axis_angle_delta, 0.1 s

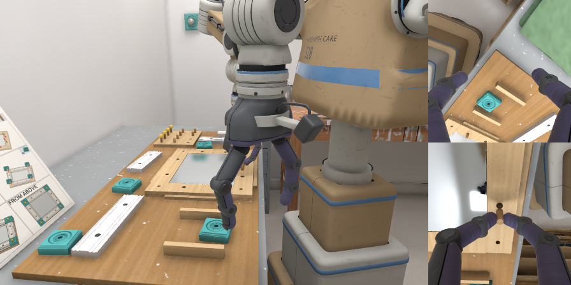R 279 -49 80, 0 0 -100, -96 29 0, 5, tips 0 -10 145, 0 11 146. L 356 349 170, 0 0 -100, 91 41 0, 80, tips 0 48 146, 0 -48 146. Base. Camera 465 691 374, -14 -94 -30, -99 16 -3

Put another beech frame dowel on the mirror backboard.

right position: 0.0 0.0 -0.2; gripper: 0.0; thumb: 0.0 1.0 -0.4; index: 0.0 -1.6 -0.7
left position: 0.0 0.0 0.0; rotation: 1.00 0.01 -0.08 0.1; gripper: 8.0; thumb: 0.0 0.0 0.0; index: 0.0 0.0 0.0
